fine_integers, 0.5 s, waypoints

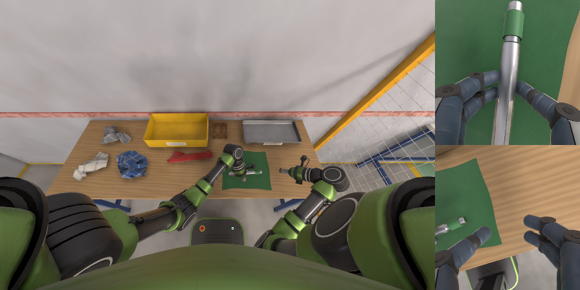R 376 -373 161, 37 -4 -93, -24 -97 -5, 42, tips 0 -30 146, 12 29 147, -12 28 147. L 417 -164 52, 19 -36 -91, -98 -8 -17, 18, tips 0 17 144, 12 -18 146, -12 -17 146. Base. Head 0 58. Camera 102 -2 881, 53 0 -85, 0 -100 0
37559,-37252,16119,-30563,3838,-6018,4155,0,-3009,14578,1151,2874,14658,-1151,2839,14661,41731,-16376,5179,21387,-20315,5930,1751,0,1726,14397,1152,-1818,14632,-1151,-1652,14601,0,0,0,-8,10136

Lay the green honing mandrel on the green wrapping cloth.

37540,-37234,16135,-30562,3836,-6022,4197,0,-2959,14576,1151,2850,14654,-1151,2851,14658,40249,-17679,3796,20575,-21173,5643,288,0,-742,13253,1151,718,13522,-1151,787,13410,4,1,0,-15,10134
